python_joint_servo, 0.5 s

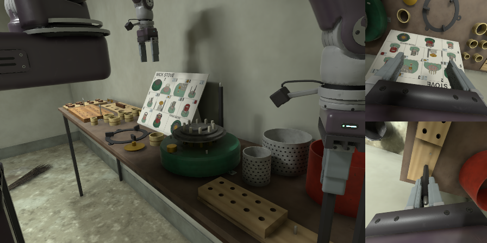R joints 48 42 45 66 0 28 13, 341 -503 143, -1 1 -100, 88 47 0, 15. L joints 15 40 -7 104 0 43 -15, 478 295 338, 0 0 -100, 0 100 0, 94. Torso joints 878. Base. Camera -36 -625 352, 57 77 -28, 80 -60 -6
right.servo_j([0.844, 0.738, 0.783, 1.146, 0.003, 0.484, 0.231])
right.gripper.move(0.015)
left.servo_j([0.254, 0.697, -0.116, 1.809, 0.008, 0.746, -0.259])
left.gripper.move(0.094)
torso.move(0.878)
base.move(0.000, 0.000, 0.000)

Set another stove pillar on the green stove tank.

right.servo_j([0.839, 0.528, 0.761, 1.275, 0.002, 0.586, 0.167])
right.gripper.move(0.000)
left.servo_j([0.254, 0.697, -0.116, 1.810, 0.008, 0.746, -0.259])
